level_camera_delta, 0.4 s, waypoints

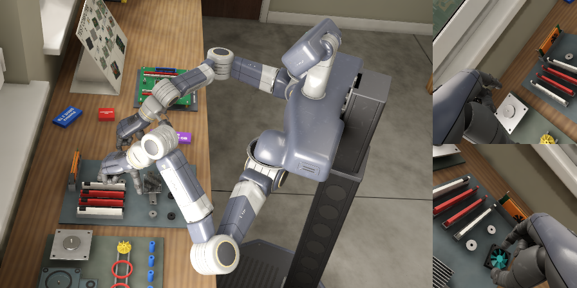R -147 1175 1263, 1 100 0, -96 1 -29, 19, tips 15 23 124, 15 71 126, 6 43 74, -10 40 66, -21 39 59. L -142 1043 992, -1 100 0, 94 1 -35, 72, tips 15 13 123, 15 -106 123, 6 -43 74, -10 -40 66, -21 -39 59. Base. Camera 1293, 7 66 75, 99 -11 0

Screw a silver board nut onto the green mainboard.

R479548453500501501499t500500500i500500500m500500500r500500500l500499500 L501500501500500500501t500500500i500499500m500500499r500500499l501500499
